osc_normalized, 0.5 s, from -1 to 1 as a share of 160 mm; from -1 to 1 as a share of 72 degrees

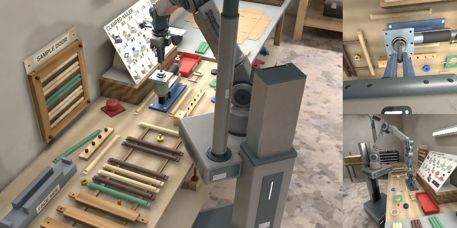R 492 190 250, 0 0 -100, 74 -67 0, 11. Base. Camera -1114 654 1179, 77 -24 -59, -31 -95 -1

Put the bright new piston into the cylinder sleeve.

[0.000, 0.002, -0.101, 0.000, 0.000, 0.000, 1.00, 0.000, 0.000, 0.000]
